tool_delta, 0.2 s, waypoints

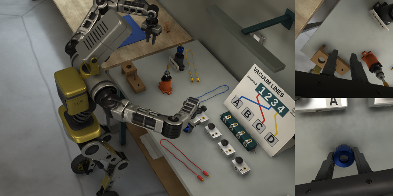R 284 1514 1116, 0 100 0, 61 0 -79, 40. L 76 1303 1597, 0 100 0, 86 0 -50, 28. Base. Camera 1530, 3 75 66, 100 -4 0

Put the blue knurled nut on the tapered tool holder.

R501499480500500500490 L500500500500500500500 B500500500
